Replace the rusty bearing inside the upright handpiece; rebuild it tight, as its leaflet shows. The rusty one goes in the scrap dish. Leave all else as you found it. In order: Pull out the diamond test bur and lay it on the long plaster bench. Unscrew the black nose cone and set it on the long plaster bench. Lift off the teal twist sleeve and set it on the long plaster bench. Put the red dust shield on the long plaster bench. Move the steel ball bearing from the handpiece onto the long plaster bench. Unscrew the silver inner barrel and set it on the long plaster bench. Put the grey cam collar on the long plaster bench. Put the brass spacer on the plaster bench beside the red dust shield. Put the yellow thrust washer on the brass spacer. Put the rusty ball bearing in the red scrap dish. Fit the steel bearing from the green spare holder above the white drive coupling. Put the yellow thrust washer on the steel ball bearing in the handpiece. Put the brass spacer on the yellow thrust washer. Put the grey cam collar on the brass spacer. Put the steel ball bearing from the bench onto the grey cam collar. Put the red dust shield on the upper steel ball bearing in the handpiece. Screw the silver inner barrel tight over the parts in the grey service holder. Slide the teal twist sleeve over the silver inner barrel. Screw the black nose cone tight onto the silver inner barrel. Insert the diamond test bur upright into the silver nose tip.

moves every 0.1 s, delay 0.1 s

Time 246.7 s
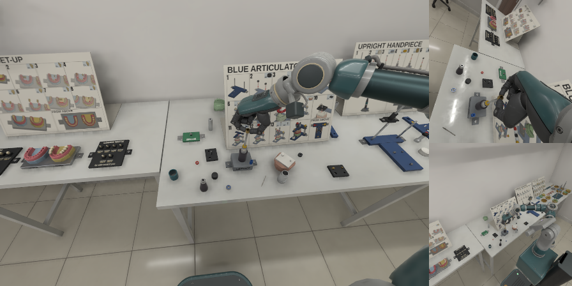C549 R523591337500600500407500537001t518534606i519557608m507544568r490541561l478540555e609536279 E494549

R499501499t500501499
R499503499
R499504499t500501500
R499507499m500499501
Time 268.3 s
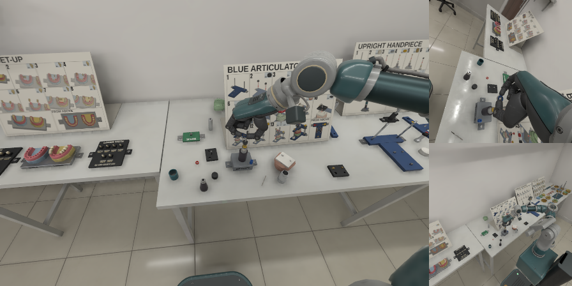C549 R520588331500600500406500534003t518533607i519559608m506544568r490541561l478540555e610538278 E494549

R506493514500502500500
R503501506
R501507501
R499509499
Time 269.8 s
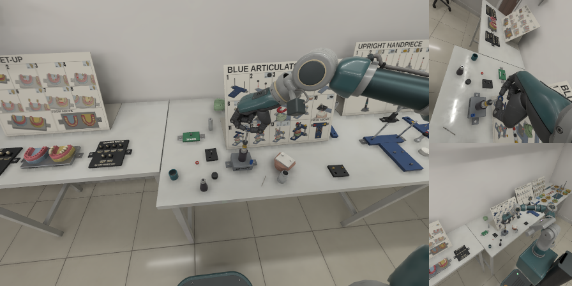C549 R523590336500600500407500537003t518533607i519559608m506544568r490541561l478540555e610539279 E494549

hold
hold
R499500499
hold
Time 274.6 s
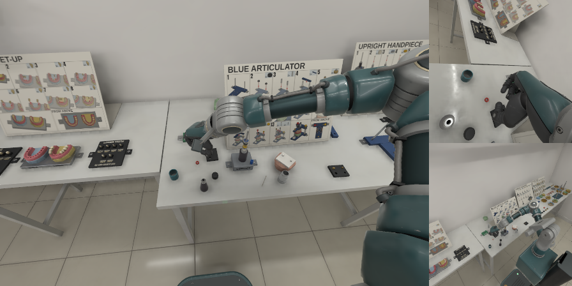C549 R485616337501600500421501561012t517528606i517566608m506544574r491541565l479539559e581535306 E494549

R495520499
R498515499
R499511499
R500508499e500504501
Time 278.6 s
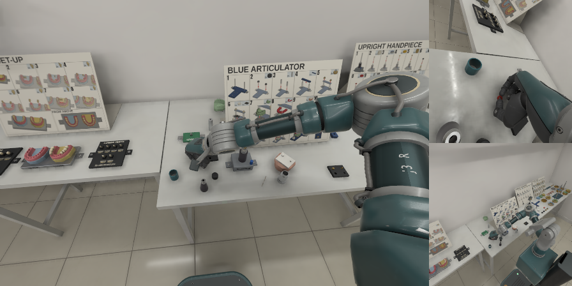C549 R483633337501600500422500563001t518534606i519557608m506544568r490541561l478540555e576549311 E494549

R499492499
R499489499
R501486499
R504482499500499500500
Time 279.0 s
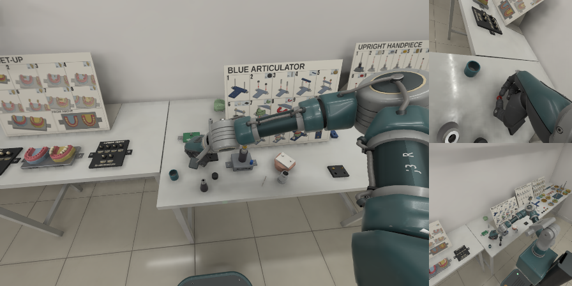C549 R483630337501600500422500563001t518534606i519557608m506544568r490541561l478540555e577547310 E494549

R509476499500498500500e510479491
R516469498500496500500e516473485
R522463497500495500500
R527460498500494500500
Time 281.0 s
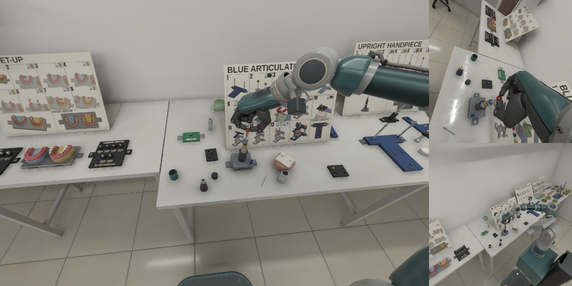C549 R523589336500600500407500537001t518534606i519557608m506544568r490541561l478540555e609537279 E494549

R499500500
R499501501i500497499
R499502500
R499502499
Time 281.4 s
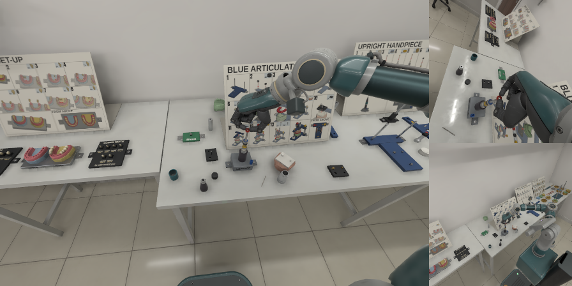C549 R523590337500600500407500537001t518534606i518557608m506544568r490541561l478540555e609537279 E494549

R499502499
R499502499
R499502499
hold
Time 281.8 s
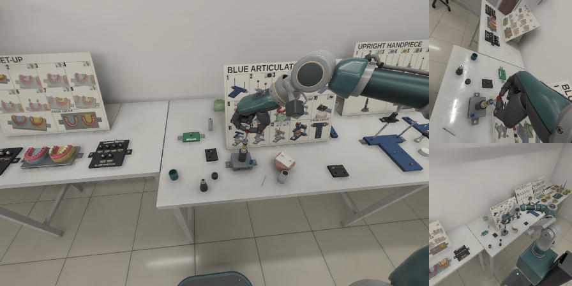C549 R523591337500600500407500537001t518534606i518557608m506544568r490541561l478540555e609537279 E494549

hold
hold
R499500499
R499501499t500501500
R499503499
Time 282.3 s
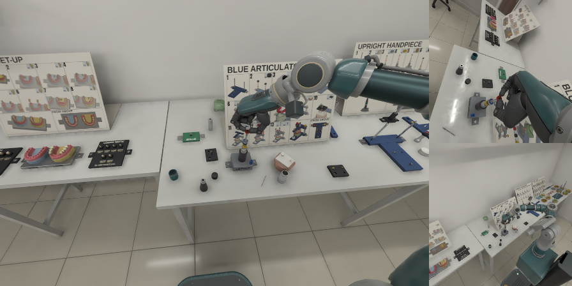C549 R523591337500600500407500537001t518534606i518557608m506544568r490541561l478540555e609537279 E494549

R499505499
R499506499m500500501
R499507499r500500501
R499510499l501499501
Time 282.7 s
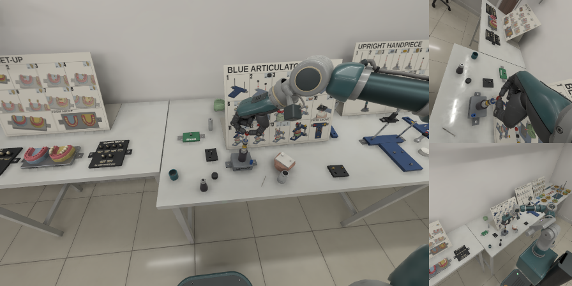C549 R523594337500600500407500537001t518534607i519556608m506543569r490541561l478540555e609538279 E494549

R499513499
R499512499m500500501
R499509498
R499505498e501501499
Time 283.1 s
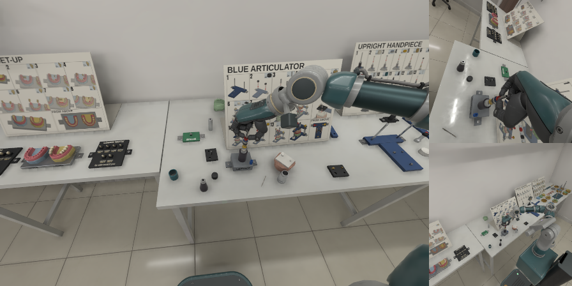C549 R523599337500600500407500537001t517533607i519556608m506543570r490541562l479539556e609540280 E494549

R499503499t500501499i500499499e501500499
R499502499t500501500e500500500
Rt500499500i500501500
R499501499t500498500i500501500
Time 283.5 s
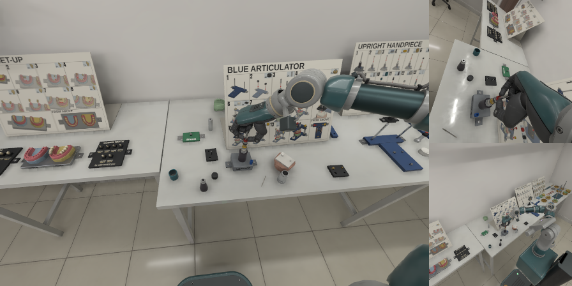C549 R523600337500600500407500537001t517534607i519556608m506543570r490541562l479539556e609540280 E494549

Rt500497500i499502500
Rt500497500i499503500
Rt500494501i499507500r500500501
Rt500497500i499507500m500500502r500500502l500500502
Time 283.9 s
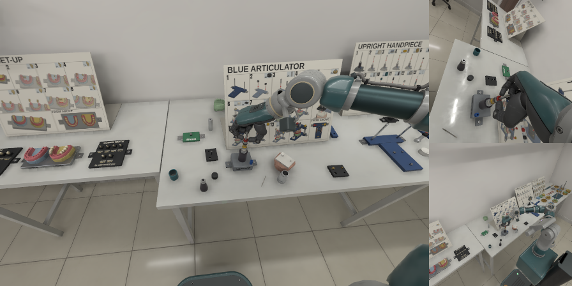C549 R523600337500600500407500537007t517529607i518560608m506543570r490541562l479539556e609540280 E494549

hold
R499498499m500500502r500500502
R499494499m500500503r500500502l500500501
R499489499l500500501
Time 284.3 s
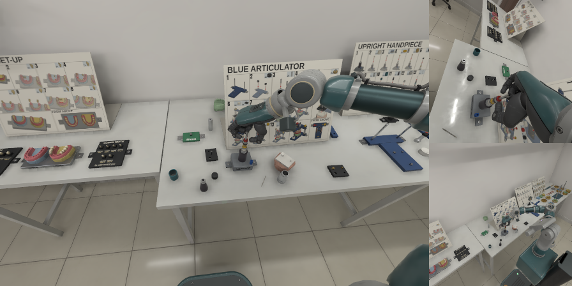C549 R523599337500600500407500537011t517528607i517565608m506543572r490541565l478539558e609539280 E494549

R500485499r500499501
R500481499r500499501
R499476499
R498475499e499492498
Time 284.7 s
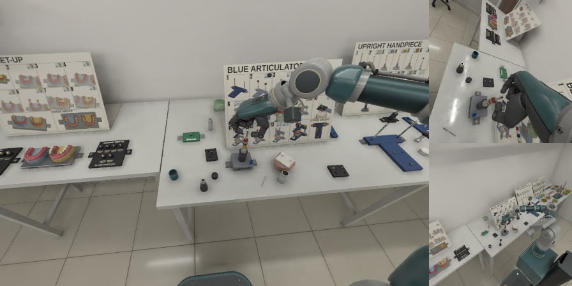C549 R523593337500600500407500537011t517528607i517565608m507543574r490540566l478539559e609538279 E494549

R499477498e499491497
R500481498
R502486497500502500500
R505490496500506500500
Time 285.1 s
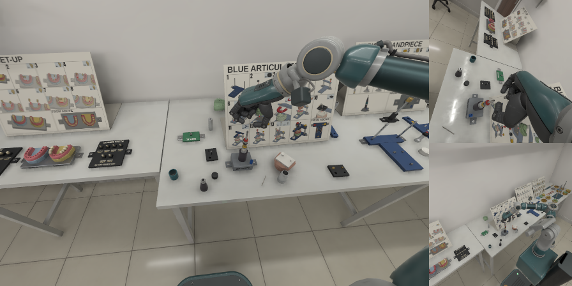C549 R523583337500600500407500538011t517528607i517565608m507543574r490540566l478539559e609535278 E494549

R511494492500510500500
R515497490500514500500
R516500489500515500500
R514502490500513500500
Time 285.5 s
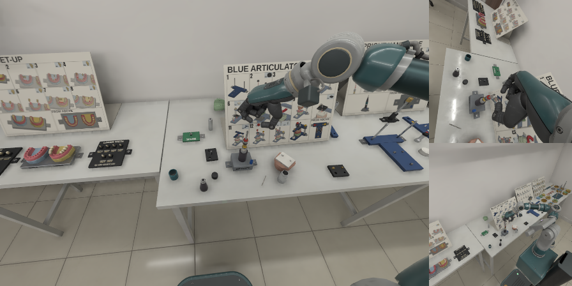C549 R528581334500600500415500553011t517528607i517565608m507543574r490540566l478539559e613536272 E494549

R510503493500509500500
R505502496500506499500
hold
R499499498
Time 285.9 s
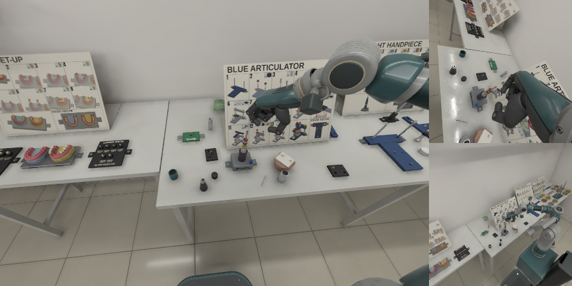C549 R532583332500600500422500563011t517528607i517565608m507543574r490540566l478539559e616539267 E494549

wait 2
Ri500501501
Rt501496506i499507509m499501508
Rt501483516i499520516m498510530
Rt500469517i504533515m499538547
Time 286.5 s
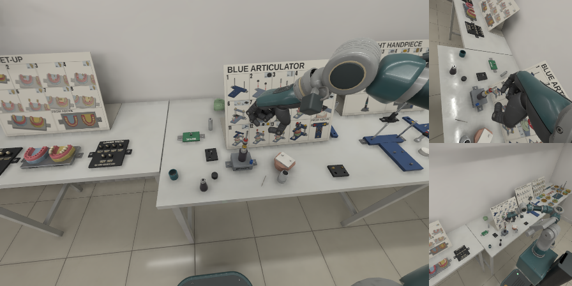C549 R532582331500600500422500563015t518526610i517570614m506543579r490540566l478539559e616539267 E494549

Rt500467510i505529508m498559541
Rt498476501i506519500m501548521
Rt497488498i504508498m502528503
Ri503503499m502512500
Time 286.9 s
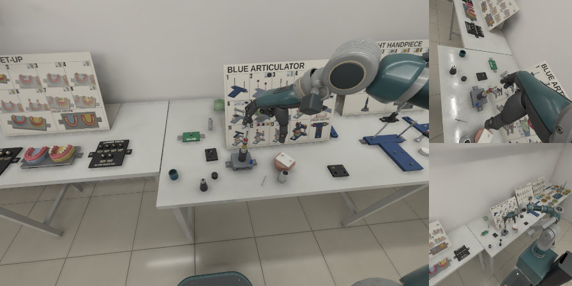C549 R532582331500600500422500563094t517491624i522603625m505598626r490540566l478539559e616539267 E494549

Rm501507500
Rt500505501i500496501m500497500
R502501497t500513502i500488502m500488500
R507503495500500501500t500517501i500484501m500488500
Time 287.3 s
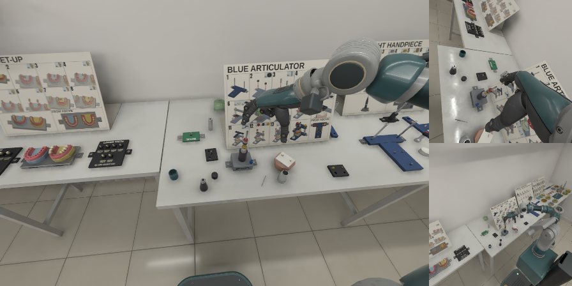C549 R532582331500600500422500563096t515491623i524603625m506603625r490540566l478539559e616539267 E494549

R515508490t500514500i500487500m500488500
R523512486501500501500t500512500i500490500m500488500
R528517483502500501500t500512500i500489500m500488500
R529522482502500502500t500515500i500488500m500488500
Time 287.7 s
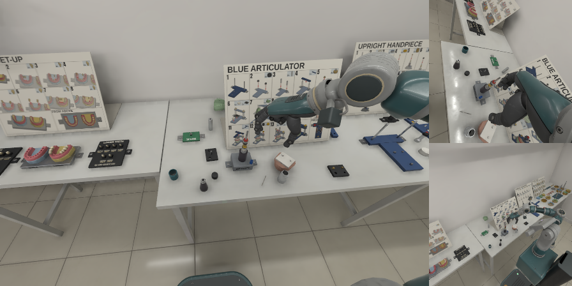C549 R540587327499600501422498563063t515508624i524587625m506587625r490540566l478539559e620545260 E494549

R528532482t500513500i500489500m500488500
R527540483501500501500t500509500i500489500m500488500
R521539487t501500500i500498500m500499500r500500499
R513532492t500498500i500499500m500499500r500501500
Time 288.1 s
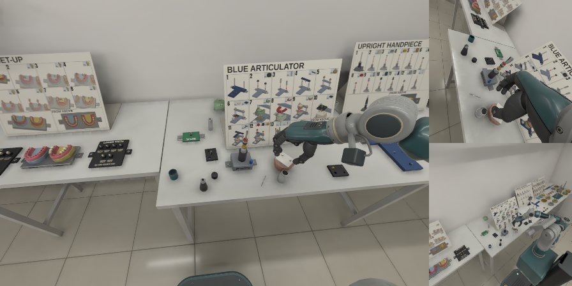C549 R553601320496600503422495563034t515523624i524572626m506572625r490540566l478539559e624559243 E494549

R505524496t500498500i500499500m500499500r500501500
R501517498500500500500t500502500i500496500m500496500r500500499
R500512499t500501500i500498500m500499500r500499500
R499509499t500501500i500499500m500499500
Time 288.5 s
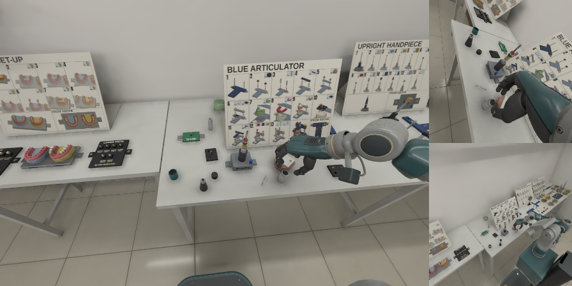C549 R555611319496600503422495563034t515521624i524570626m506571625r490540565l478539559e624562238 E494549

R499505500t500503500i500498500m500498500r500500499l501500499
Rt499500500i500499500m500499500r500500501l501500501
Rt500503500i500498500m500499500r500501499l501500500
Rt500501500i500501500r500500501l500500501
hold
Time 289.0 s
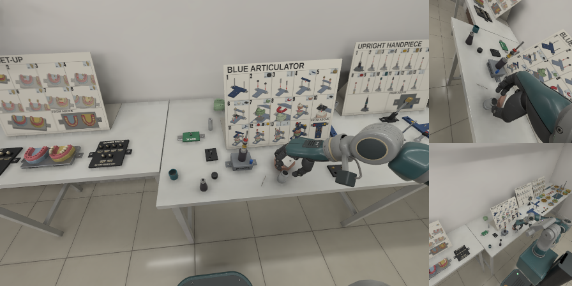C549 R555613319496600503422495563030t515524624i524569626m506570625r490540565l479539559e624562238 E494549

Ri500501500
hold
R499502499
R500505499
R500506499
R500506499
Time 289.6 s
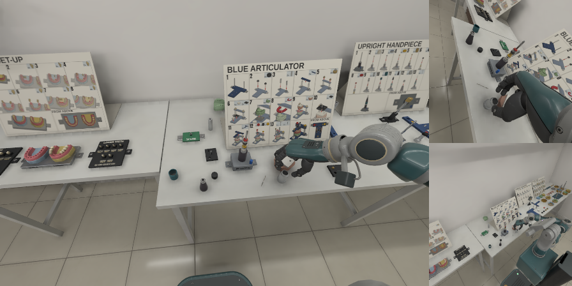C549 R555615319496600503422495563031t515524624i524570626m506570625r490540566l479539560e624562238 E494549

R500506499
R499506499
R499508499
R499510499
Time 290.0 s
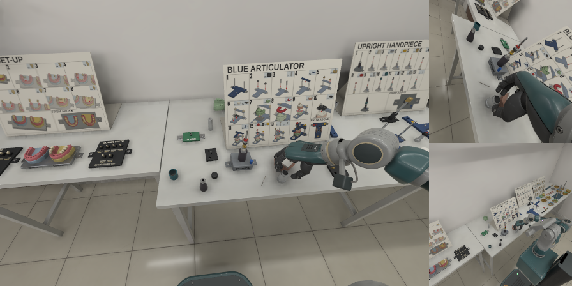C549 R556617319496600503422495563031t515524624i524570626m506570625r490540566l479539560e624562238 E494549

R499510499
R499508499
R499506499
R499504499t500502500i500498500m500498500
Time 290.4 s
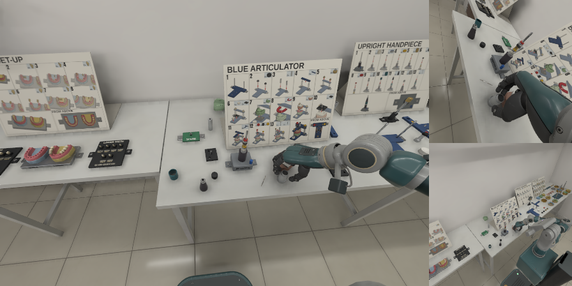C549 R556621319496600503422495563031t515524624i524570626m506570625r490540566l479539560e624561238 E494549

R499502499t500505500i500494500m500495500e500497501
R499501499m500495500e500496501
Rt500505500i500494500m500495500
R499500500t500504500i500494500m500495500
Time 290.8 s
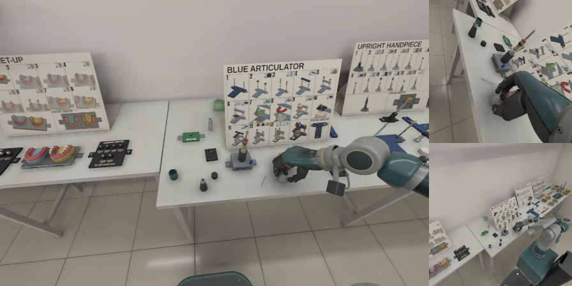C549 R556623319496600503422495563023t515528624i524565626m506566625r490540566l479539560e624560239 E494549

Rt500504500i500494500m500495500
Rt500502499i500498499m500499499
Rt500509497i499496498m500497498r500500498l500500499
Rt501516495i499494497m500494497r500500497l500500497
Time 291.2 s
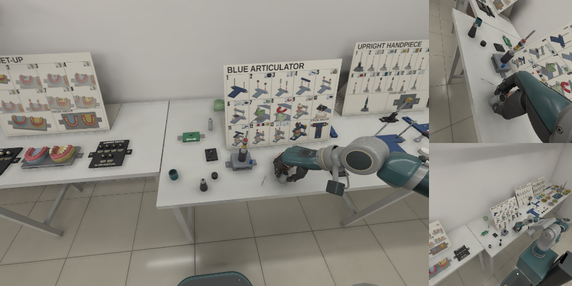C549 R556623319496600503422495563018t515529624i524561625m506563625r490540566l479539560e624560239 E494549

Rt502518495i498492498m500492497l501500497
R499498499i498492498r500500497
R499496499r500500497l501501498
R499494499t501515495i499491497l501500498
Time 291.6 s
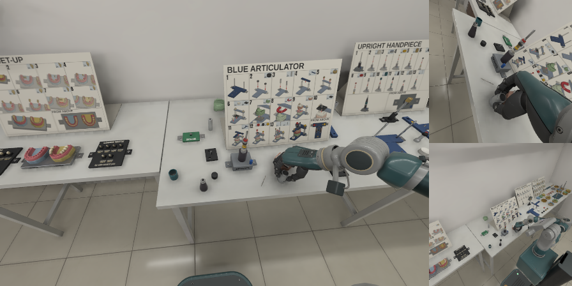C549 R556623319496600503422495563016t516531624i524562626m506563625r490540563l479539557e624560239 E494549

R499492499r500500497l500500498
R499488499r500500497l500500498
R499484499
R498480499r500501497l500501498
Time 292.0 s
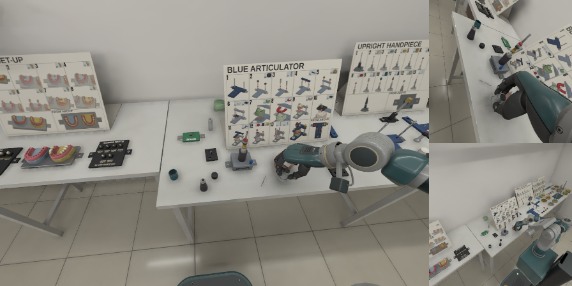C549 R556618319496600503422495563015t515531624i524561625m506563625r490540559l479540554e624560238 E494549

R498476499
R495472501500499500500
R490469504500497500500r499501499l500501498
R483466508500495500500
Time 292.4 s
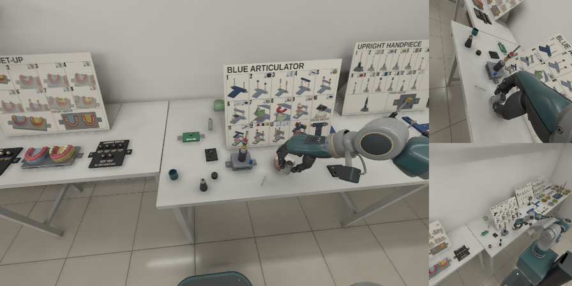C549 R554608320496600503422495562015t515531624i524561625m506563625r490541557l479541552e624560238 E494549

R477464511500494500500
R472463513500493500500r500502499
R467464515500492500500
R465464517500491500500e488471541
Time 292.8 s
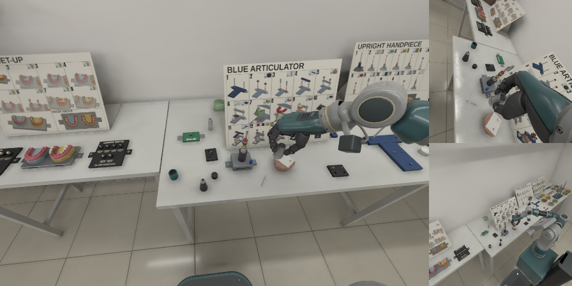C549 R542591326495600503415495553015t515531624i524561625m506563625r490543556l478542551e622552255 E494549

R464466517500491500500e484470541
R466470516500492500500
R469477514500492500500
R476485512501493500500
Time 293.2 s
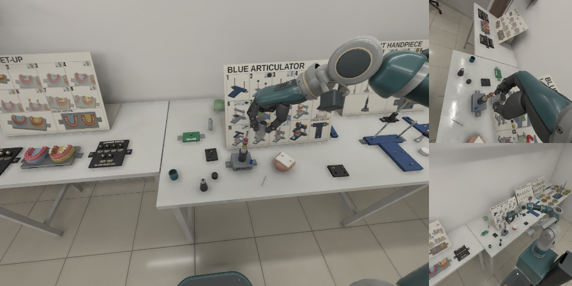C549 R530579332495600501410495543015t515531624i524561625m506563625r490543556l478542551e616542268 E494549

R482493508501495500500
R489502504
R495509501
R499515499
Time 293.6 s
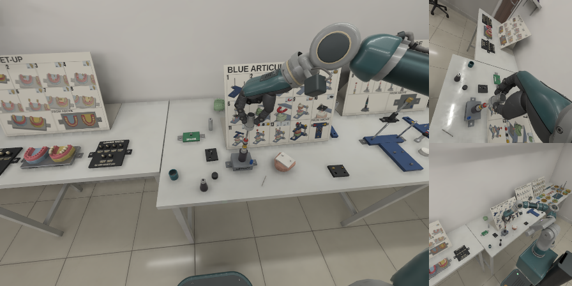C549 R523577335495600502407495537015t515531624i524561625m506563625r490543556l478542551e611538276 E494549

R500518499
R499518499
R499516499
R499512499
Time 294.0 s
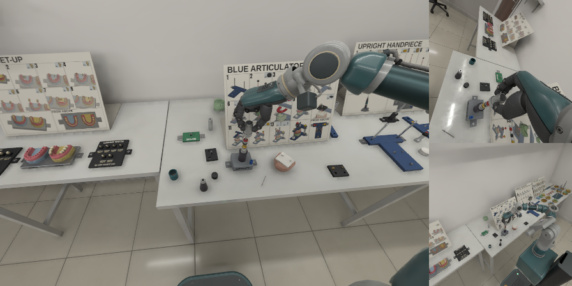C549 R523586335495600502407495537015t515531624i524561625m506563625r490543556l478542551e612541276 E494549

R499508499
R499504499
hold
hold
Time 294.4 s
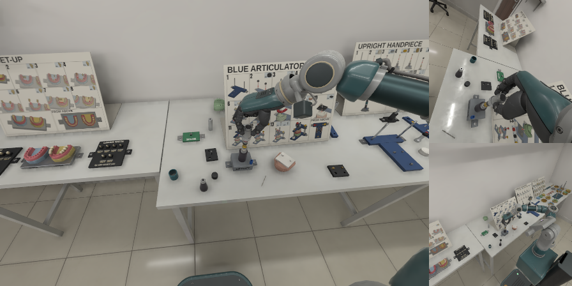C549 R523588336495600502407495537015t515531624i524561625m506563625r490543556l478542551e612542276 E494549

R499500498
R498502498
R498503498
R499504499e500497499
R499506499e501500499
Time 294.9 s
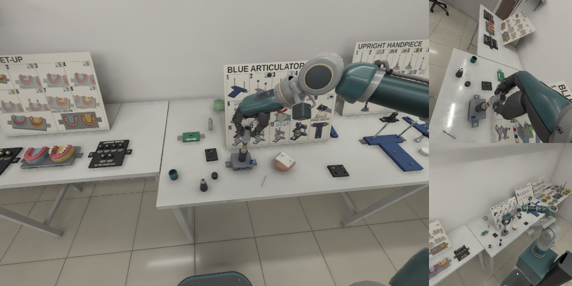C549 R523589335495600502407495537015t515531624i524561625m506563625r490543556l478542551e612542277 E494549

R499507499e501501499
R499508499t502516495e501504500
R499505499e500502500
Re501502499
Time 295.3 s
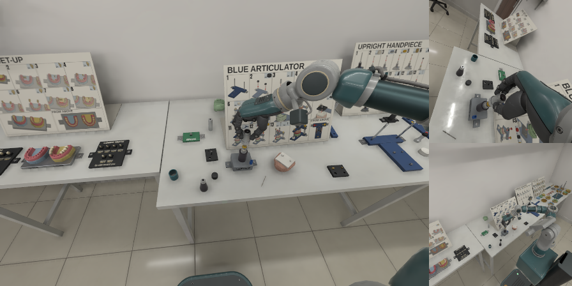C549 R523593335495600502407495537015t516531624i524561625m506563625r490543556l478542551e612542277 E494549

hold
hold
hold
R499503499500489500500
R500506499500476500500
